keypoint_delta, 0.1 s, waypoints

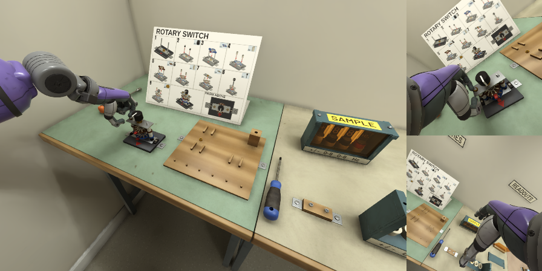R 189 -31 170, 0 100 0, 42 0 91, 96, tips 15 -12 123, 21 106 124, 4 106 125, -13 107 122. L -240 329 432, 2 100 5, -43 5 -90, 8, tips 16 -31 106, 18 -64 108, 6 -44 74, -10 -40 66. Base. Head 25 42. Camera 394, 0 67 74, 100 0 0

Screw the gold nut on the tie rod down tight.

R501500499499499501499499501 L516500492496501497500500505t501501500i500501500m500500500r500500498 B500500500 E500498
